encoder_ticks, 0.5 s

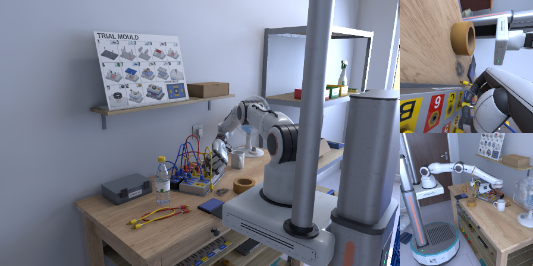R joints 37 78 40 -94 -143 22, 609 -222 59, 34 68 -65, -91 41 -4, 0, tips 23 51 156, 25 82 158, 9 64 89, -14 62 79, -32 60 72. Torso joints 554. Base. Camera -328 838 641, 65 -71 -25, -74 -68 0
2466,2940,2508,977,426,2304,0,23,51,156,25,82,158,9,64,89,-14,62,79,-32,60,72,554,0,0,2048

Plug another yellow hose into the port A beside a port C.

2458,2951,2477,1033,368,2378,11,24,44,156,25,90,157,9,62,98,-14,58,85,-31,57,78,554,0,0,2048
